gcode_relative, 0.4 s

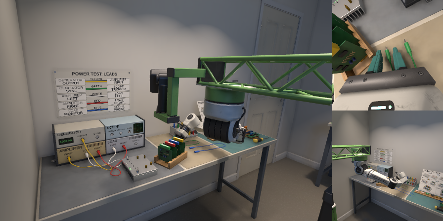R 820 -119 35, 5 72 -69, 97 -21 -14, 31. Base. Camera -114 539 548, 82 -53 -24, -54 -84 4

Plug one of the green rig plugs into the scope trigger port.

G91 G1 X-1.3 Y-0.2 Z-11.4 A0.2 B-0.1 C0.4 S23.6
